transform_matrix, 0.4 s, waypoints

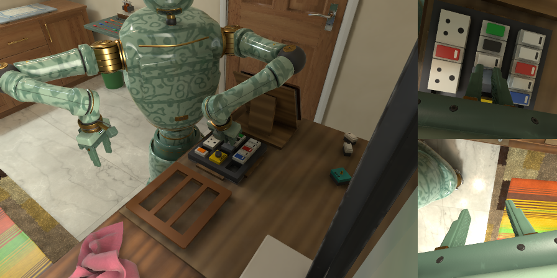R 381 -319 111, 0 0 -100, 83 -56 0, 57. L 409 121 80, -24 33 -91, 82 58 -1, 15. Base. Camera 1133 -191 740, -73 24 -64, 31 95 -1
right matrix: 0.557 0.831 0.002 0.381 0.831 -0.557 0.005 -0.319 0.005 -0.001 -1.000 0.111; gripper: 0.057
left matrix: -0.524 0.817 -0.239 0.409 0.747 0.576 0.331 0.121 0.408 -0.005 -0.913 0.080; gripper: 0.015
base: 0.000 0.000 0.000

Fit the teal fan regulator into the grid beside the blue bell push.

right matrix: 0.557 0.831 0.002 0.381 0.831 -0.557 0.004 -0.318 0.005 -0.001 -1.000 0.111
left matrix: -0.524 0.818 -0.239 0.409 0.748 0.576 0.331 0.121 0.408 -0.006 -0.913 0.084
